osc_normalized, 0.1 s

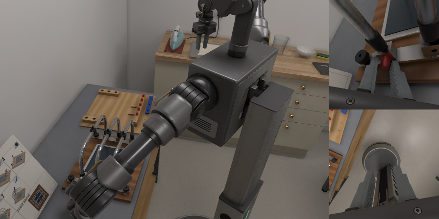R 350 -289 488, 0 0 -100, -36 -93 0, 32. L 429 444 46, 71 -53 -46, -68 -36 -64, 21. Base. Camera -306 913 1054, 47 -67 -58, -79 -61 7

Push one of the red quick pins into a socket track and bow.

[0.000, 0.000, 0.000, 0.000, 0.000, 0.000, 0.43, 0.000, 0.000, 0.000, 0.000, 0.000, 0.000, 0.54, 0.000, 0.000, 0.000]
